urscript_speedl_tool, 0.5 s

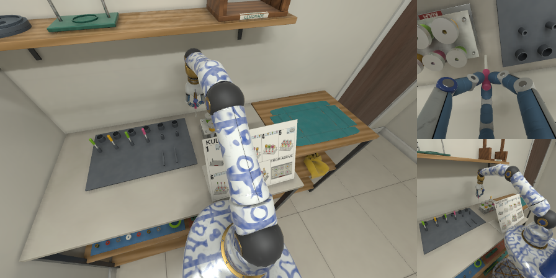R -68 548 691, -5 99 16, -90 -11 42, 8, tips 0 -12 146, 10 6 146, -10 6 146. Base. Head -14 50. Camera 763, 0 77 64, 100 0 0

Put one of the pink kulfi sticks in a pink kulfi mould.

speedl(in_tool([-0.145, -0.146, -0.043, 0.01, 0.01, 0.03]), a=5)
rq_move(255)
set_thumb([0.000, 0.000, 0.000])
set_index([0.000, 0.000, 0.000])
set_middle([0.000, 0.000, 0.000])
set_base([0.000, 0.000, 0.000])
set_head([0.00, 0.00])
